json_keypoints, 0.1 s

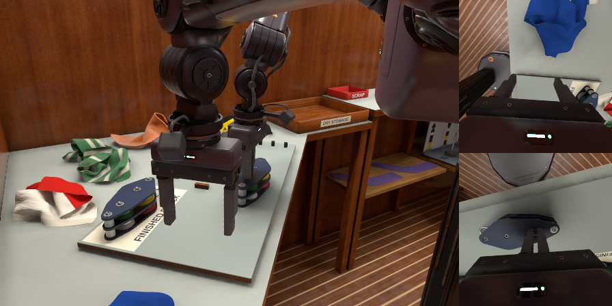R 390 33 80, 0 0 -100, 12 99 0, 8. L 385 347 147, 0 0 -100, 100 1 0, 79. Base. Camera 223 736 416, 27 -89 -37, -96 -29 0
{"right": {"points": [390.2, 32.8, 200.5, 388.2, 18.9, 80.5, 391.5, 46.2, 80.5]}, "left": {"points": [384.7, 347.6, 266.6, 434.6, 347.7, 146.7, 335.4, 346.8, 146.5]}, "base": [0.0, 0.0, 0.000]}

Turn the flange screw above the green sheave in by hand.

{"right": {"points": [390.5, 32.3, 199.9, 384.6, 24.4, 79.9, 396.0, 40.8, 79.9]}, "left": {"points": [384.9, 347.5, 266.6, 434.8, 347.6, 146.7, 335.6, 346.7, 146.4]}}
